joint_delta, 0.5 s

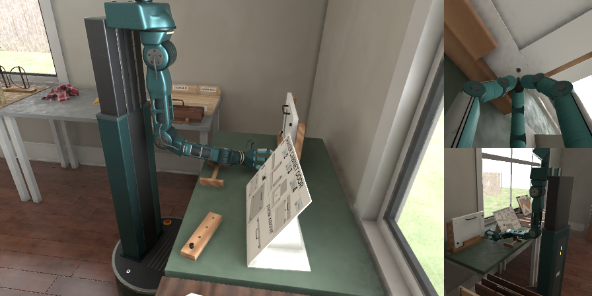R joints -12 -7 90 68 -38 -11, 537 162 66, 97 23 0, 20 -84 50, 10, tips 0 -11 152, 11 7 152, -13 8 153. Torso joints 656. Base. Camera 688 -969 712, -30 83 -47, 94 35 2

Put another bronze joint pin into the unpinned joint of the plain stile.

R494507498493504510490t500508496i491497496m512497495 B500500500
